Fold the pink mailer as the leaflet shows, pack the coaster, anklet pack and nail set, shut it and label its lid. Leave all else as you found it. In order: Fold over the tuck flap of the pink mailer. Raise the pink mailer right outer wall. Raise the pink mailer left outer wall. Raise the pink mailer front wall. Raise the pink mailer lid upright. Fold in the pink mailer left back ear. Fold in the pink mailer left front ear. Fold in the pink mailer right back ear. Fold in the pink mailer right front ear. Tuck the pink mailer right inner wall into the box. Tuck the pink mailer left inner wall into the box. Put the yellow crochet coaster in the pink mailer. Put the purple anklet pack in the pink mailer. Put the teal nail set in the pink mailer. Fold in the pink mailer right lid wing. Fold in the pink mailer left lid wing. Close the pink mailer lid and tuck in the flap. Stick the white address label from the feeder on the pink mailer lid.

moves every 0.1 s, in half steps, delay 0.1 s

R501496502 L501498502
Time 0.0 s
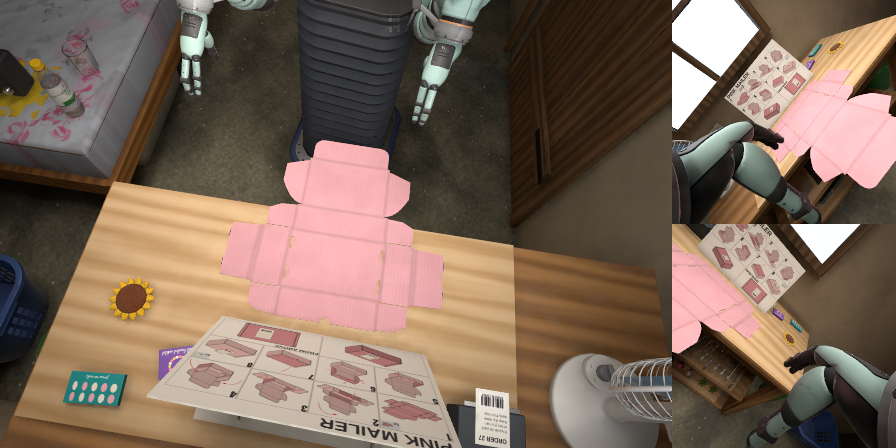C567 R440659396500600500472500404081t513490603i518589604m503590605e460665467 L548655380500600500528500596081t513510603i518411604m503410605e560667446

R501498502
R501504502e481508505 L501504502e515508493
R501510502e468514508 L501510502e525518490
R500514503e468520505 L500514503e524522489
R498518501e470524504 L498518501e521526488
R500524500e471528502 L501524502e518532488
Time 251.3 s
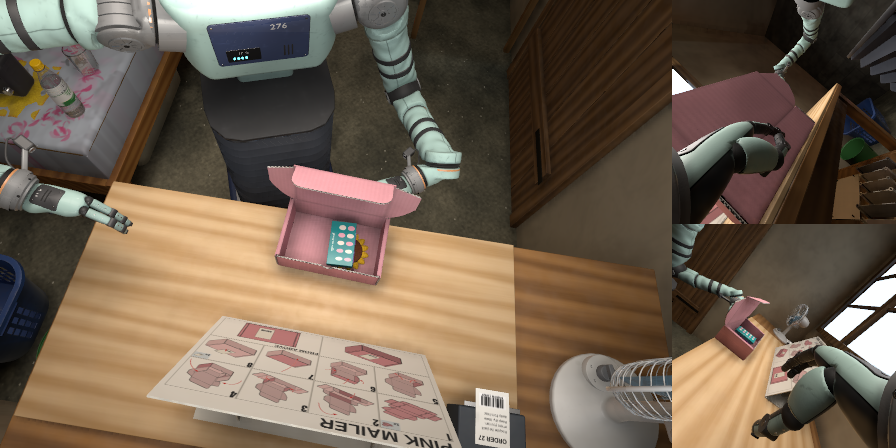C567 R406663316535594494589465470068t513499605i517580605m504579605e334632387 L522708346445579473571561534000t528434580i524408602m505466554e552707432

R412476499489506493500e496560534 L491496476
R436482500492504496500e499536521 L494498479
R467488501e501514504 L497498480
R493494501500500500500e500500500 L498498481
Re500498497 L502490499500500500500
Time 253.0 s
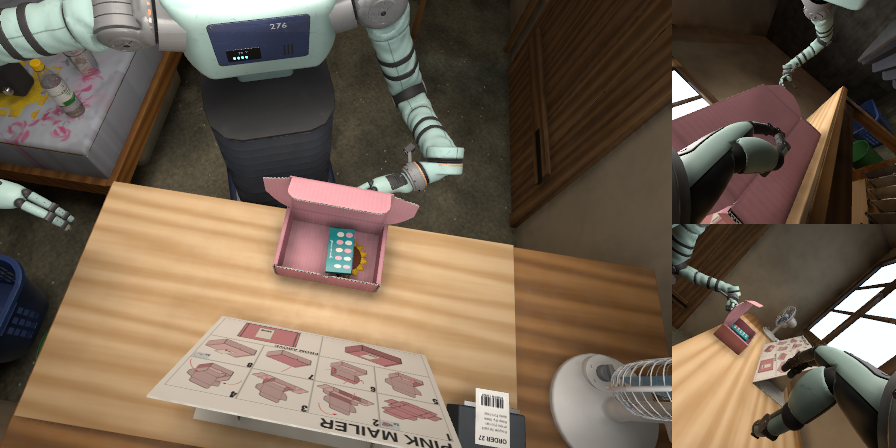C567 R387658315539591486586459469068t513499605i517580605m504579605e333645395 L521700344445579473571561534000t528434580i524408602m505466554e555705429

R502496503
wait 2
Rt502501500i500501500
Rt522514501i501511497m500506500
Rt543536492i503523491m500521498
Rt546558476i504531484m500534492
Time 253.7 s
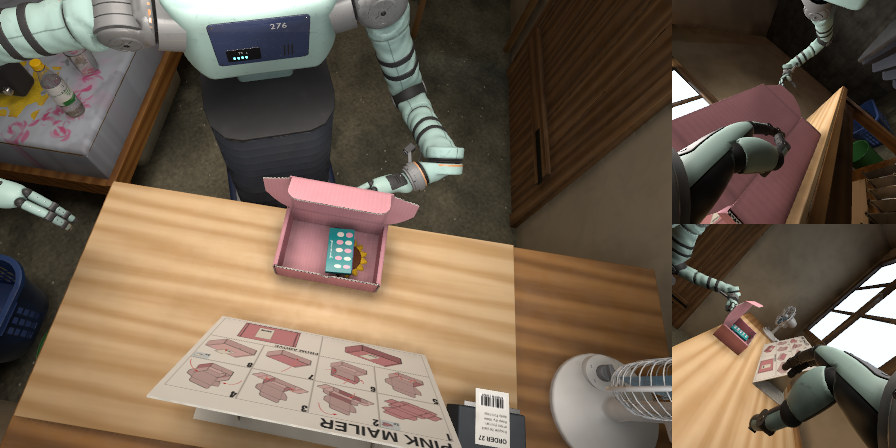C567 R388658315539591486586459469066t533510606i518590603m504586606e333645395 L521700344445579473571561534000t528434580i524408602m505466554e555705429

Rt524569462i504528482m500538485
Rt494560463i502518486m500529483
Rt483538476m500513490
Rt488515491i500502498m500504496
Rt495501502i501495504m500487509
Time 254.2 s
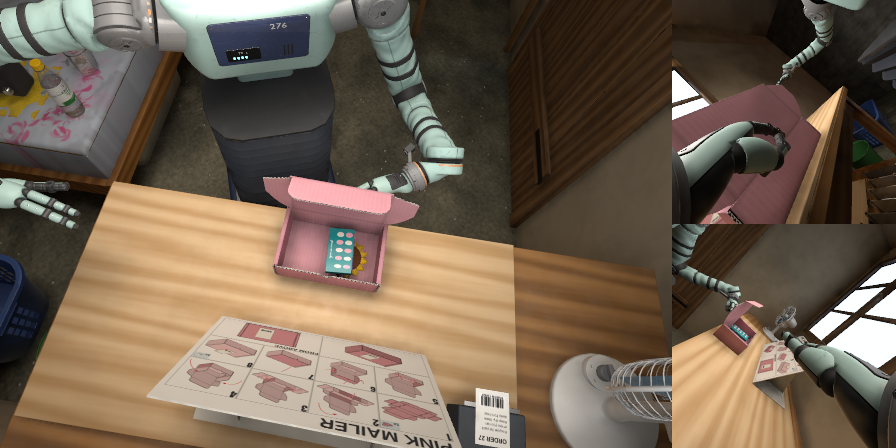C567 R388658315539591486586459469023t551585563i522618585m503625589e333645395 L521700344445579473571561534000t528434580i524408602m505466554e555705429

Rt494493510i502486511m500441515
Rt488487514i502482513m501412487
Rt481483512i501480513m501426457
Rt484487507m501462453
Rt488493503i500493504
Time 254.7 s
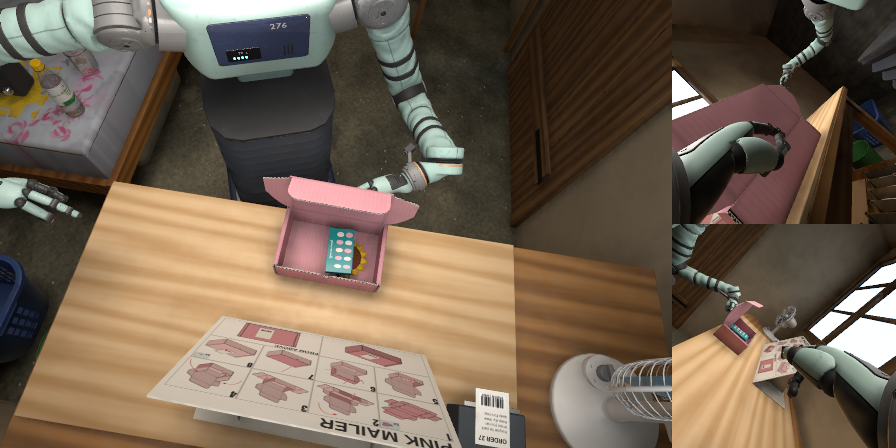C567 R388658315539591486586459469000t532570578i524596601m504534565e333645395 L521700344445579473571561534000t528434580i524408602m505466554e555705429

Rt495497500i500497501
Rt499498501m500500495
Rt500498501m500501496 B500502499
Rt500498501 B499509497
B498520494
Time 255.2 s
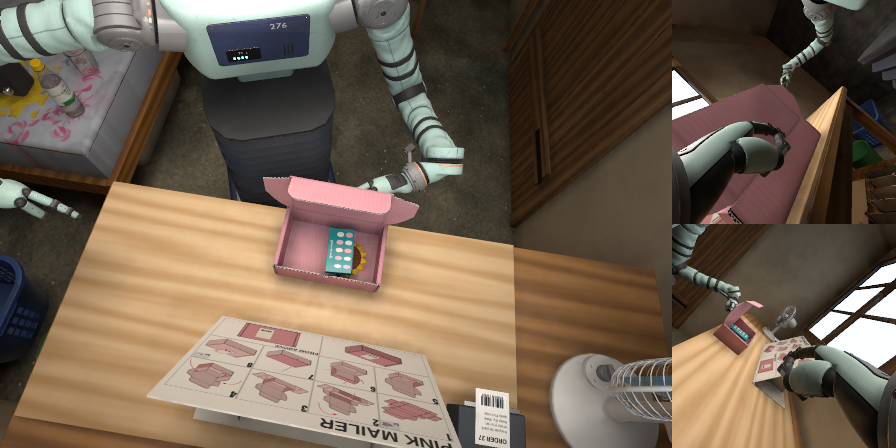C567 R388658316539591486585459468000t528566580i524593602m504534554e335645396 L522700344445579474572561534000t528434580i524408602m505466554e557705429

B497532490
B497543487
B496552484
B496558482
B496562481
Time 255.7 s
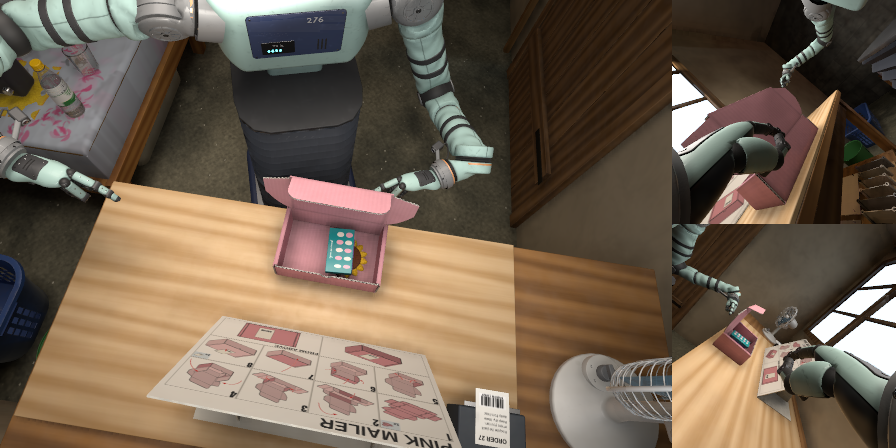C567 R404658326538591484584459465000t528565580i524593602m504534554e350644405 L539700348444579476573561531000t528434580i524408602m505466554e574705430

B495563481
B495563481
B496560481
B496554483
B496545486
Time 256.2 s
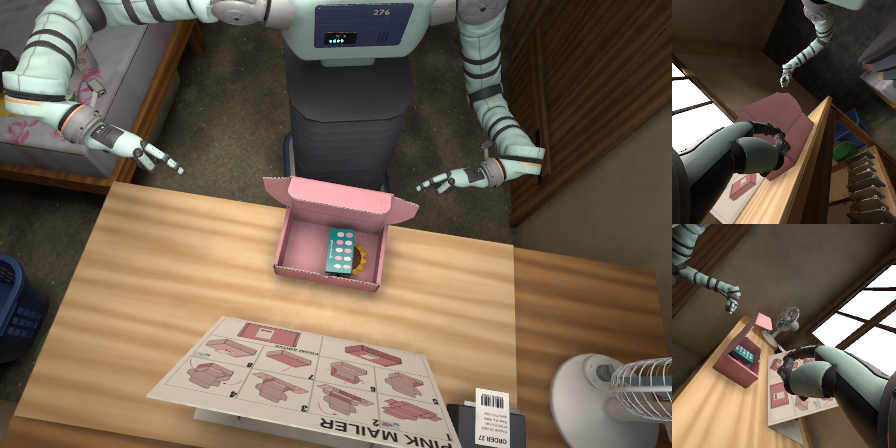C567 R431657340536591481581459458000t528565580i524593602m504534554e386645425 L567700352442579480575562525000t528434580i524408602m505466554e611705431

B497536489
B498525492
B499513496
hold
hold
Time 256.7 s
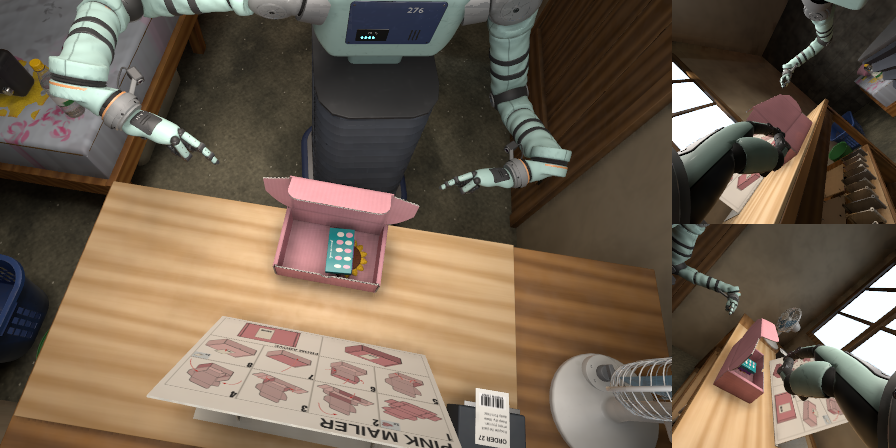C567 R440657344536591481580459456000t528565580i524593602m504534554e397645430 L576700352441579482575561523000t528434580i524408602m505466554e622705430

hold
hold
hold
R531494501 L483482485502502496500
R557492498 L457464468503506490500
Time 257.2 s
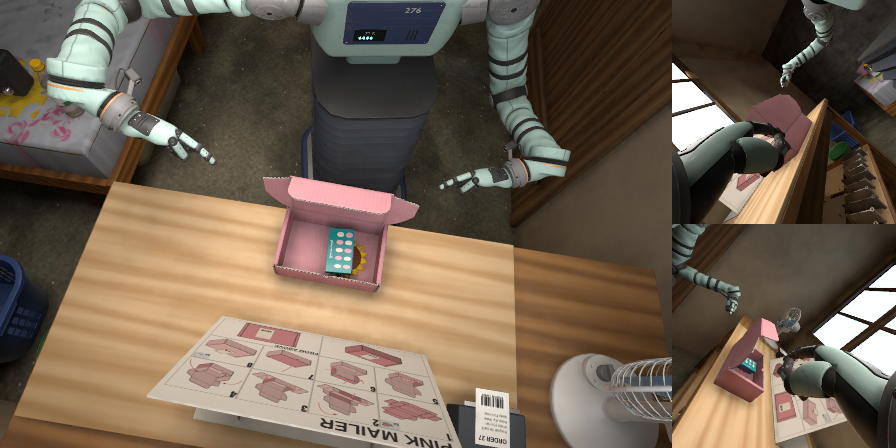C567 R442657344536591481580459456000t528565580i524593602m504534554e397644430 L574699351443580483577560523000t528434580i524408602m505466554e622705428

R582490494 L437450453503510485500
R603488492 L429442446503510482500e498470382
R615488493e499450457 L440448453503508485500e489468396
R613488494497498500500e504434451 L457460468503506490500e489472425
R594492496e508436453 L479476486501502494500e492484461
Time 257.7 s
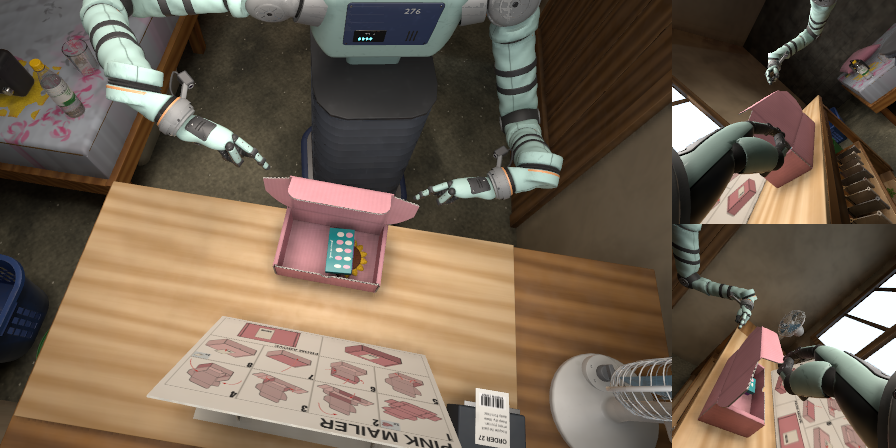C567 R465656341535592481580460456000t528565580i524593602m504534554e397637423 L559688339453587490586548518000t528434580i524408602m505466554e622699405

R574498497499500498500
R564500497
R560502495e515460455
R560504495e509508450
R565506495e509546437
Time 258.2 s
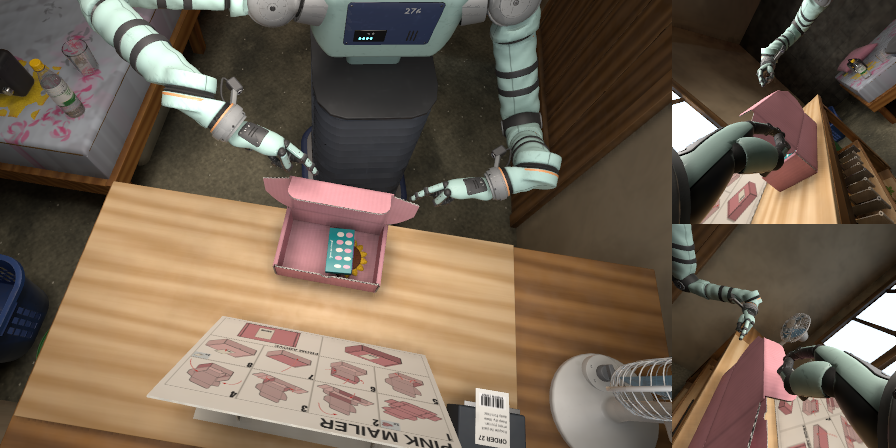C567 R485657339535592481581460457000t528565580i524593602m504534554e400621411 L557686338454588490586547518000t528434580i524408602m505466554e621697400

R568506492e514556430 Le497498500
R563504493e517548435
R553504496
R533500499
hold
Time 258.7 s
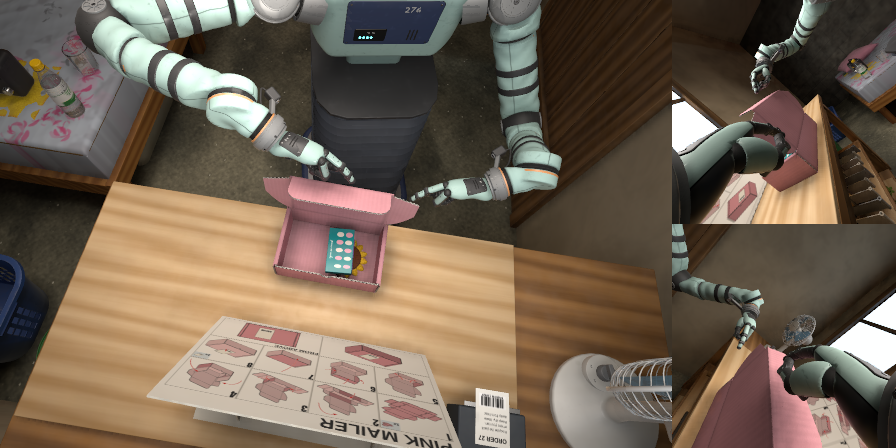C567 R501659337536591481581459457000t528565580i524593602m504534554e405633394 L557686338454588490586547518000t528434580i524408602m505466554e621697401

R501498502
hold
hold
hold
R501512502 L493496491
R501528502 L485496481
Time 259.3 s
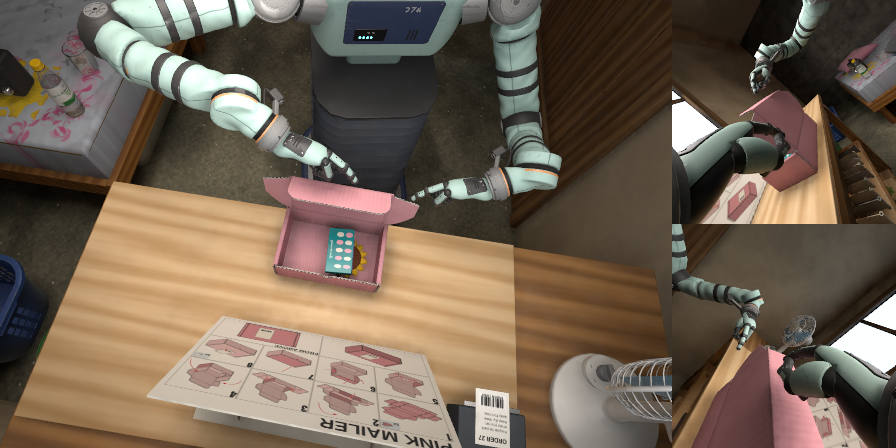C567 R501660337536591481580459457000t528565580i524593602m504534554e405634394 L557686338454588490586547518000t528434580i524408602m505466554e621697400

R500530500 L484498480
R500524500 L486496483
R500518503 L495496491
R501514504
Ri501497501 L501498502
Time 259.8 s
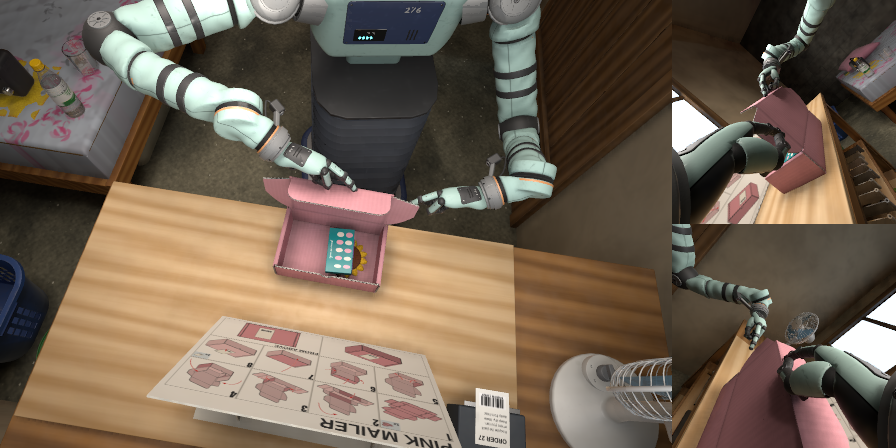C567 R501666337536591480580459457000t528565580i524595601m504534554e405637394 L554686333454588490586547518000t528434580i524408602m505466554e618696396

hold
R503504500
Ri501493503
Ri501492503
Ri501492504
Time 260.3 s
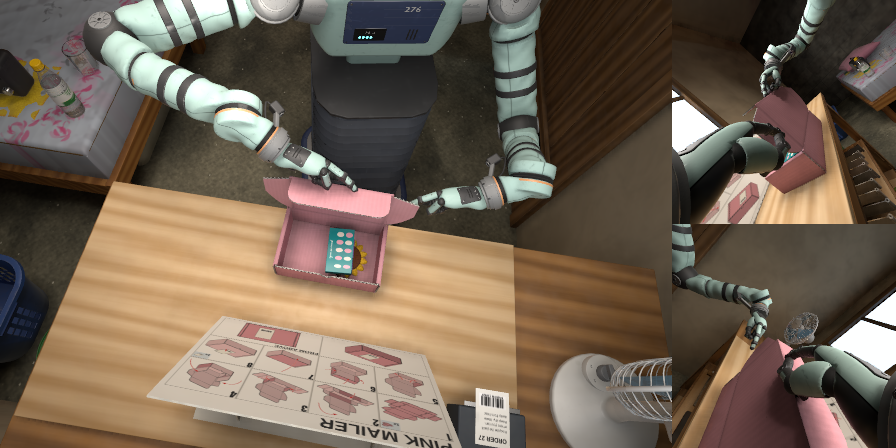C567 R501667337537591480580458457000t528565580i524597600m504534554e404638394 L554686333454588490586547518000t528434580i524408602m505466554e618696396

Ri501493503
Ri501492503 L504498502
Ri501492503
Ri501490504
Ri500490504
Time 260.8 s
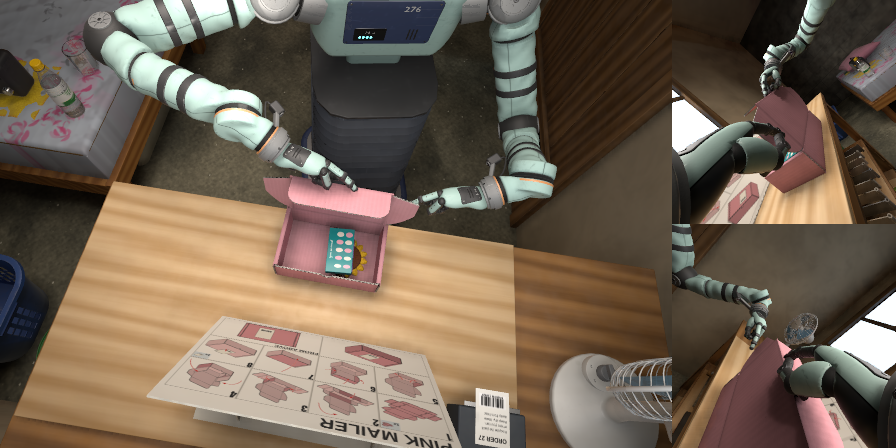C567 R501667337537591480580458457000t528565580i525596600m504534554e404638394 L554686333454588490586547518000t528434580i524408602m505466554e618696397

Ri500489504
Ri499490503
hold
R501506502i499489503
R501508502i499489504
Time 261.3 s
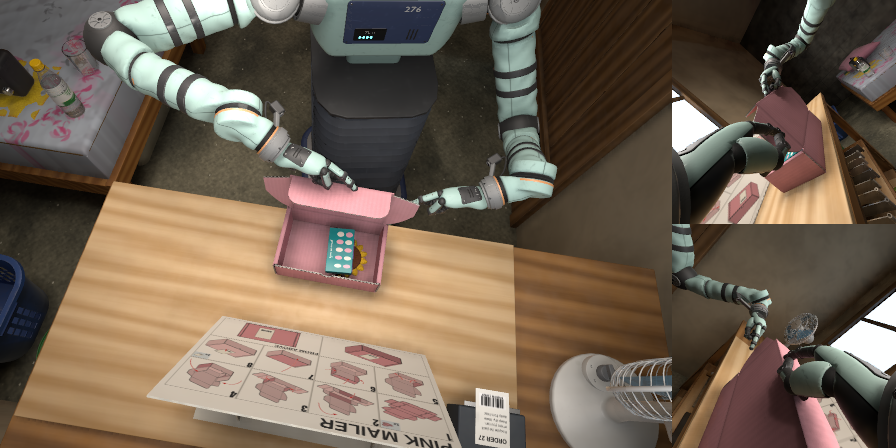C567 R501667337538591480580457457000t528565580i525594601m504534554e404638394 L554686333454588490586547518000t528434580i524408602m505466554e618696397

Ri499488504
hold
Ri499487504
hold
Ri499486504
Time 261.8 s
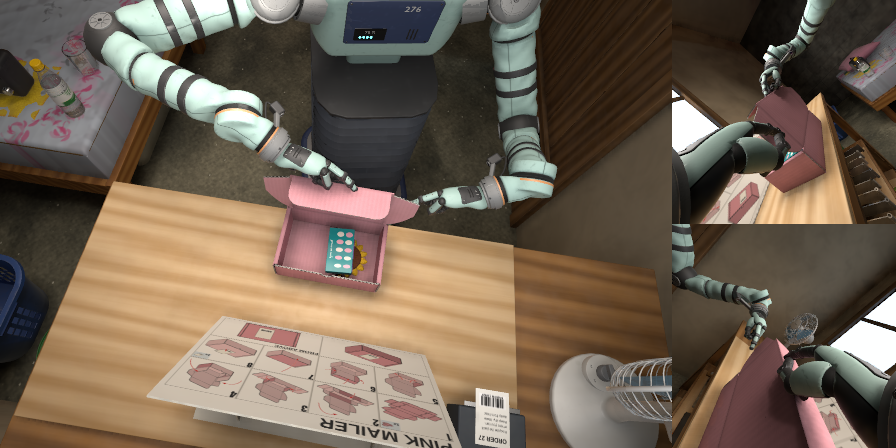C567 R501667337538590480580457457000t528565580i525594601m504534554e404638394 L554686333454588490586547518000t528434580i524408602m505466554e618696397

hold
Ri498486504
Ri498486504
hold
Ri499485504 L500496497
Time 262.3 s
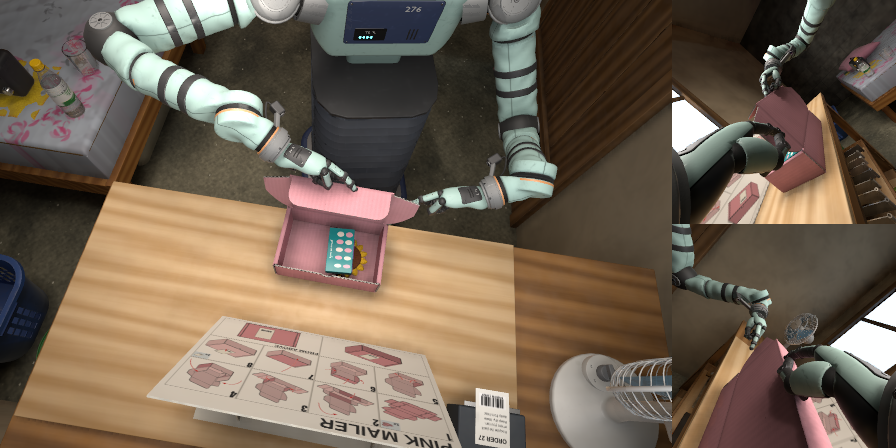C567 R501667337538590480580457457000t528565580i524594601m504534554e404638394 L554686333454588490586547518000t528434580i524408602m505466554e618696397

L495498484500504503500
L489500467499506506500
L484500461497508510500
Ri499485504 L483500462497510512500
L475502466499510511500
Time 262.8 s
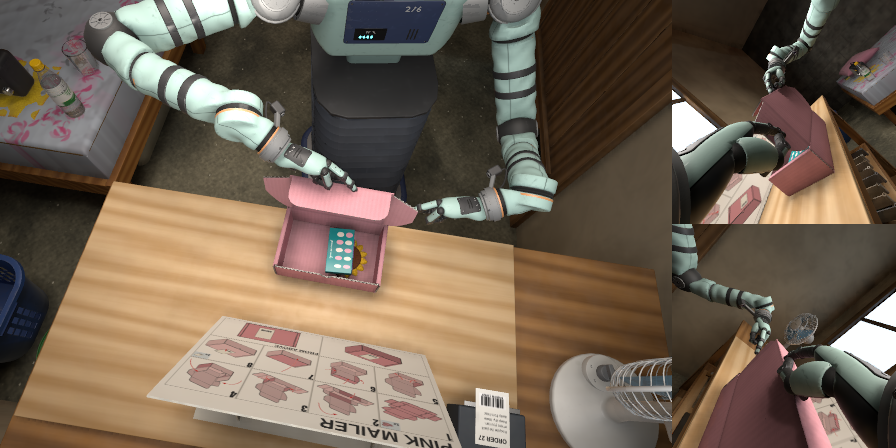C567 R501667337538590480580457457000t528565580i524593601m504534554e405638394 L552686327448585492584552513000t528434580i526410603m505466554e614693390

Ri500484505 L471502470499510511500
L464502477499510511500i497497499e460498476
L459502484497510510500
L458500492499512506500i497496498
Ri500485504 L457498504500514503500
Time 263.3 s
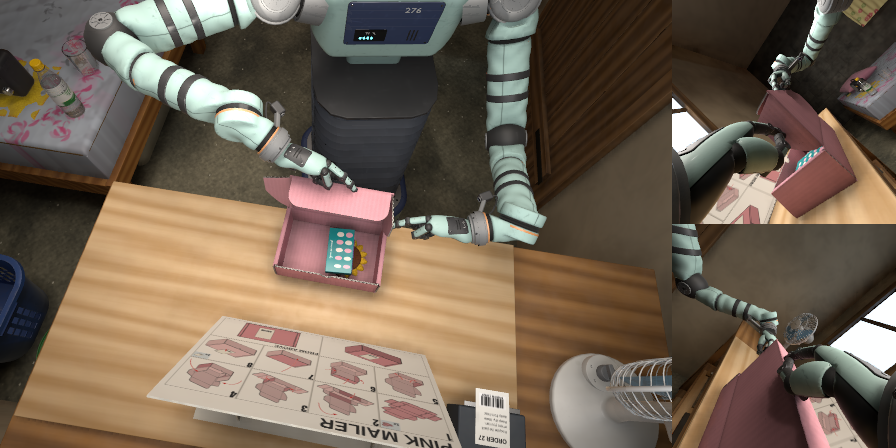C567 R501667337538590480579457457000t528565580i524593602m504534554e404638394 L543687320440580497580560504000t528434580i524410603m505466554e606692385

L457498511498522501500i499495498
L462498517500530500500i500497499
L472498520500528500500
Ri498486504 L482500519500524500500i501497499
Ri497486504 L492498512500516500500
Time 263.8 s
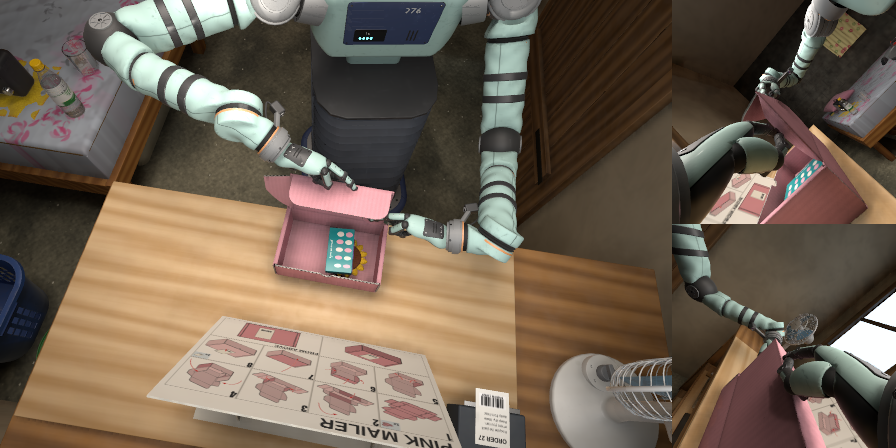C567 R501667337538590480580457457000t528565580i526592602m504534554e404638394 L533688323439579511577562486000t528434580i522407602m505466554e600687378

Li502498499
Ri497486503 Li502499500
Ri497486503 L502498503i503499500
hold
Li503500500
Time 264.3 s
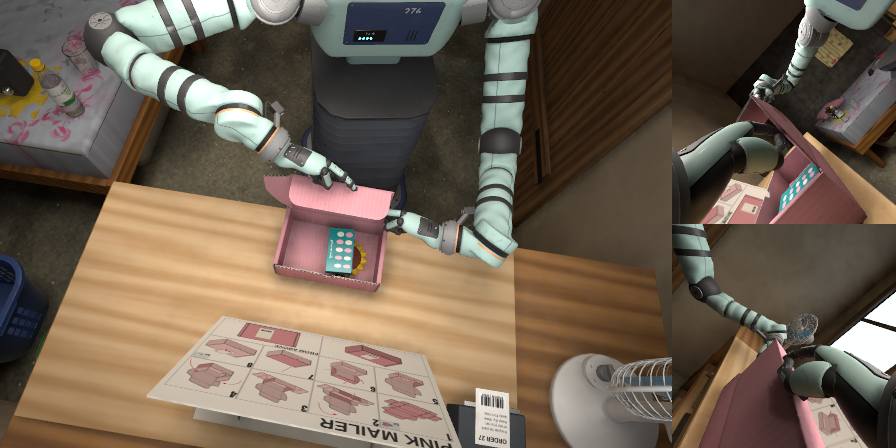C567 R501667337538590480580457457000t528565580i525592602m504534554e404638394 L532688325440579515576562481000t528434580i523406601m505466554e599686377

Ri497485504 Li503500500
Li503500500
Li503500500
hold
hold
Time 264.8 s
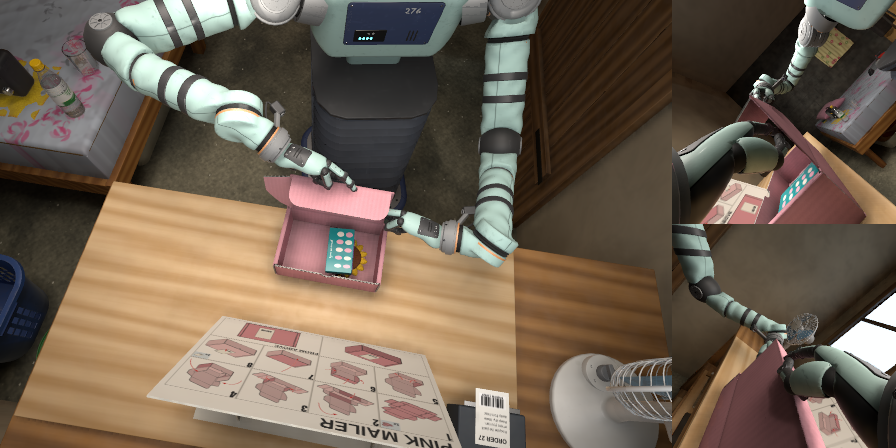C567 R501667337538590480580457457000t528565580i524593602m504534554e404638394 L532688325440579515576562481000t528434580i524406602m505466554e599686377

hold
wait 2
Li502501500
hold
hold
Li501502500
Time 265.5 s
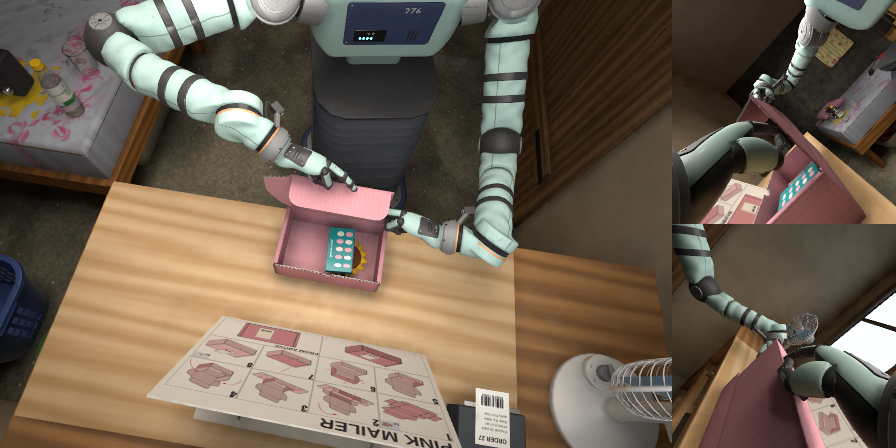C567 R501667337538590480580457457000t528565580i524593602m504534554e404638394 L532688325440579515576562481000t528434580i525406601m505466554e599686377

Li501503500
hold
Li500503500
Li500503501
hold
Ri499484505
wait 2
